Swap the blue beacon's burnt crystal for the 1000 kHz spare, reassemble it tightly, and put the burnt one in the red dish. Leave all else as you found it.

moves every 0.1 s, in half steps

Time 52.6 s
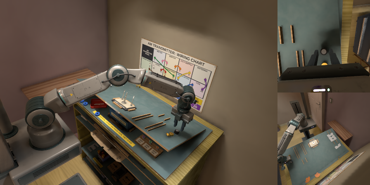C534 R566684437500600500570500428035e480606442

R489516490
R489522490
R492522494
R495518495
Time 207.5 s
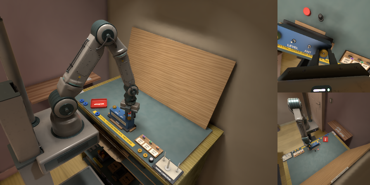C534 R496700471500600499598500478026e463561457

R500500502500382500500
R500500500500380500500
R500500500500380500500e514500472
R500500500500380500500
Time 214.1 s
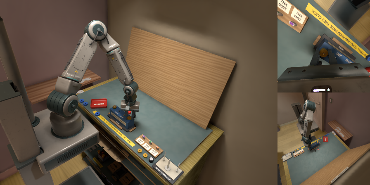C534 R496700471499600500400499496026e449567483

R500498500501380498500
R500498500501380498500
R500498500501380498500
R500498500501380498500
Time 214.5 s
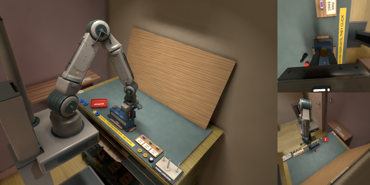C534 R496700471499600499437499422026e454564474

R502498500501380498500
R502498500501380498500
R502498500501382498500
R502498501501382498500
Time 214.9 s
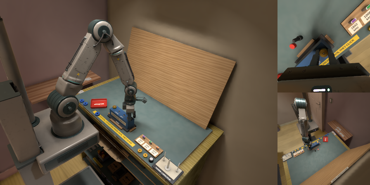C534 R496700471499600499517499402026e458562467

R500498502502380500500
R500498502502380500500
R500498502502380500500
R500498502502380500500
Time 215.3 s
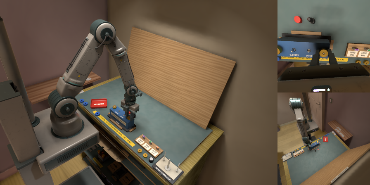C534 R496700471500600499586500448026e462561459

R500498502502380500500e513498470
R500498502502382500500
R500498502500382500500
R500498502500380500500
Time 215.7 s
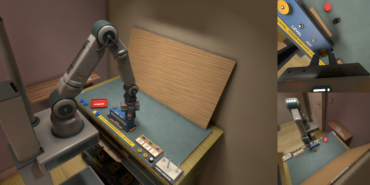C534 R496700471500600499595501530026e465560453

R500498502500380500500
R500498500500382500500
R500498500500382500500
R500498500500380500500
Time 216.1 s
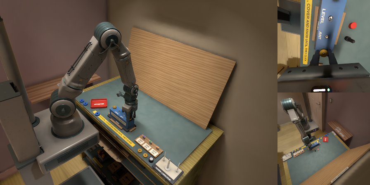C534 R496700471500600500540500592026e469561446

R498498500500380500500
R498498500500380500500
R498498500500382500500
R500498500500388500500
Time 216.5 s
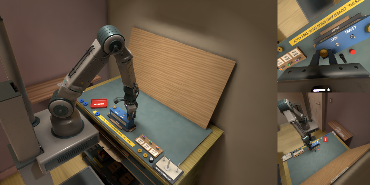C534 R496700471500600500467500594026e473563438

R500498500500428500500
R500498500500472500500
hold
hold
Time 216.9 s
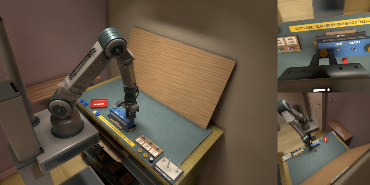C534 R496700471500600500431499572026e475564435

R500498500500500500510
hold
hold
hold
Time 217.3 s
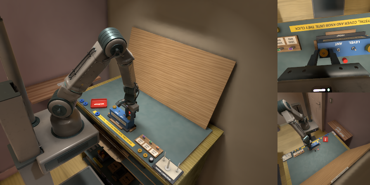C534 R496700471500600500431500572036e475563435

R500500498500508500500
R498500499500548500500
R498500500500592500500
R500500502500614500500e478488546
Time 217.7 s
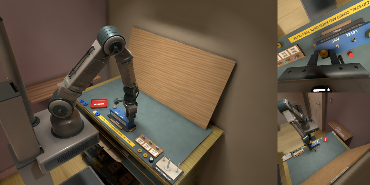C534 R495700471500600500467500594036e473563438

R502500500500618500500
R500500500500620500500
R498500500500620500500
R500500500500620500500
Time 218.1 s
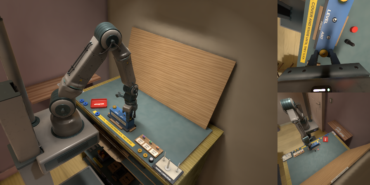C534 R496700471500600500549500587036e469561446

R500500500500620500500
R500500500500620500500
R500498500500618500500
R500498500500618502500
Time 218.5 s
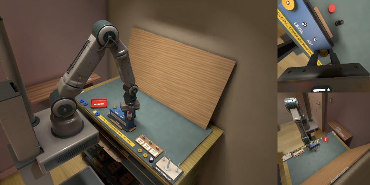C534 R496700471500600500598500520036e465560453

R500500500500618502500
R500502500500620502500
R498500500500620500500
R500500500500618500500e476504538
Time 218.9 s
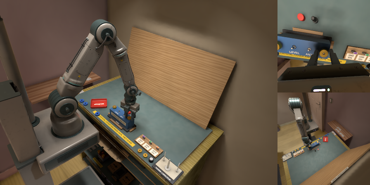C534 R496700471500600500580500440036e462560459

R500500500500618500500
R500500500500618502500
R500500500500620502500
R500500500500620502500
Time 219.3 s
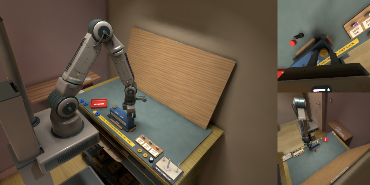C534 R496700471500600500507500400036e458561466

R500500500500618500500
R500500500500618500500
R500500500500620502500
R500500500500620502500e476516547
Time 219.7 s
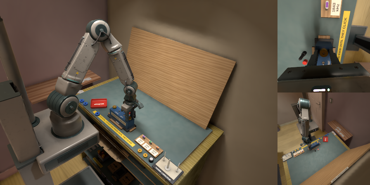C534 R496700471500600500430500429036e454563474

R500500500500618502500
R500500500500618500500
R500502500500620502500
R500502500500620502500
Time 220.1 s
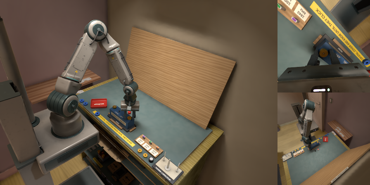C534 R496700471500600500400499506036e449567483

R500500500499620502500
R500500498498620500500e474528545
R500500500500612500500
R500500500500572500500
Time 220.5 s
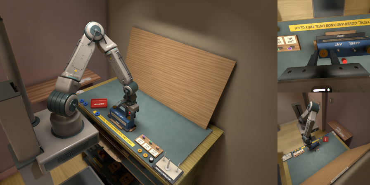C534 R496700471500600500435500576036e444572491

hold
R502500500500504500500
hold
hold
R500498500
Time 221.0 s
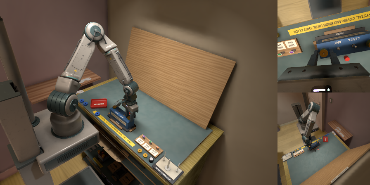C534 R496700470500600500439500579036e444573492

R498496500500500500464
hold
hold
hold
R498498500500492500500
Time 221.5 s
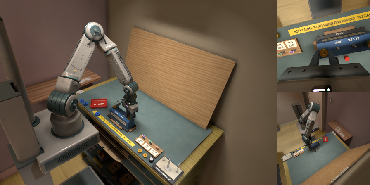C534 R496700470500600500439500579026e443573492

R498498500500452500500
R498498500500408500500
R498498500500384498500e518476463
R500498500500380498500
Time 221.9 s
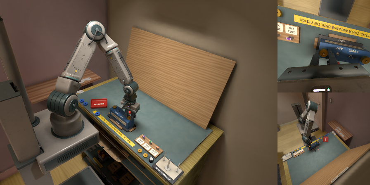C534 R496700471500600500407500538026e446570487

R500498500500380498500
R500498500500380498500
R500498500501380498500
R500498500501380498500
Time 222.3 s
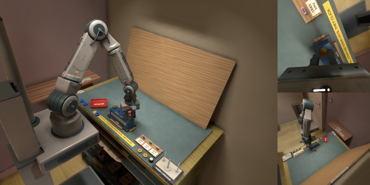C534 R496700471499600500411499455026e451565479

R500498500501380498500
R500498500501380498500
R500498500501380498500
R500498502501380498500
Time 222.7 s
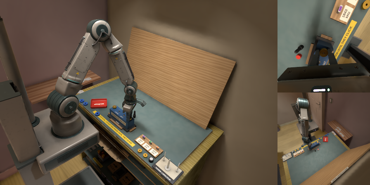C534 R496700471499600499475499403026e456562470

R500498502501380498500
R500498502501380498500
R500498502502382500500
R500498502502382500500
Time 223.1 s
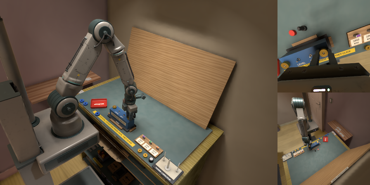C534 R496700471500600499556500417026e460561463

R500498502502380500500
R500498502500380500500
R500498502500380500500e514498472
R500498502502382500500
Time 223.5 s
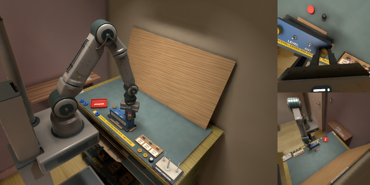C534 R496700471500600499599500488026e463560456

R500498502502380500500
R500498502500380500500
R499498502500380500500
R499498502500382500500
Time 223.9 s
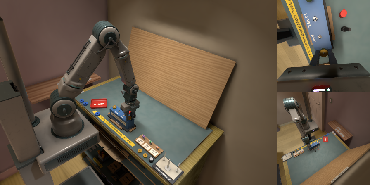C534 R496700471500600500574501567026e467560449

R499498502500382500500
R499498502500380500500
R499500502500380500500
R498500500500380500500e517506467
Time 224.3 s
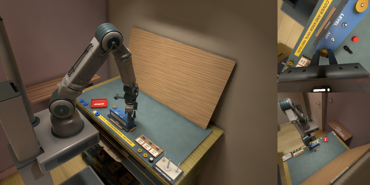C534 R496700471500600500498500600026e471561442

R498500500500380500500
R498498500500388500500
R498494500500428500500
R498488500
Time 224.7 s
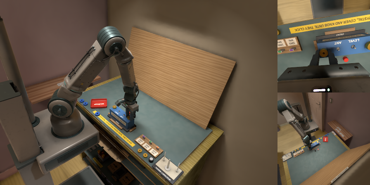C534 R496699472500600500432500573026e474563436

hold
hold
hold
R500490500
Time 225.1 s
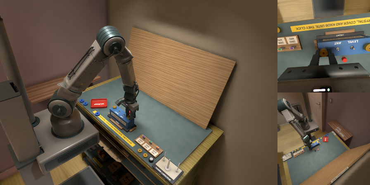C534 R496698472500600500431500572026e473562435

R500480500
R500478500500502500500
R500484500500512500500
R503492503500546500500
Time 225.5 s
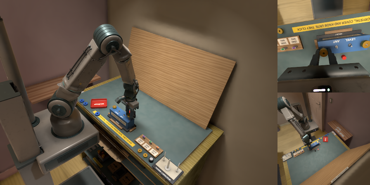C534 R496694472500600500436500577026e471560433

R508496506500582500500
R513500513500604500500
R519500518500612500500
R524500523500614500500
